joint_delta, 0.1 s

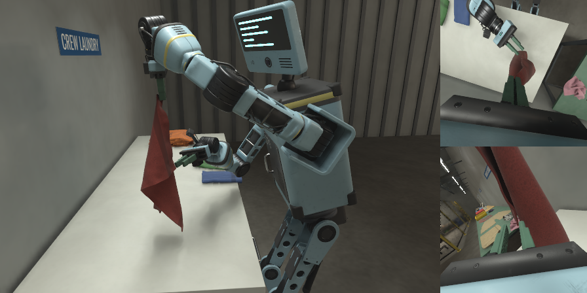R joints 42 7 -43 117 34 -43 13, 450 113 1114, 50 87 -6, 83 -49 -26, 24. L joints 134 20 -80 59 115 -115 -128, 496 138 1363, -3 -17 -98, -3 98 -17, 3. Torso joints 493. Base. Camera 356 1134 1489, -4 -95 -29, -100 5 -2

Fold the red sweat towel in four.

R520461487443487515493476 L500501500500500500499498 B500500500
